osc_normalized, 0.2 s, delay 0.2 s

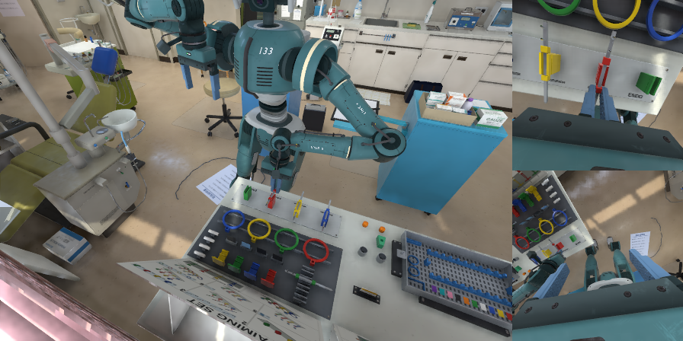R 352 -4 1228, 0 0 -100, 0 -100 0, 110. L 284 241 892, 11 3 -99, 24 -97 0, 10. Base. Camera 780 549 1533, -57 -46 -69, -63 78 0

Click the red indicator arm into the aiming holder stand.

[0.000, 0.000, 0.000, 0.000, 0.000, 0.000, -1.00, -0.007, -0.008, -0.003, 0.001, -0.005, 0.005, 1.00, 0.000, 0.000, 0.000]
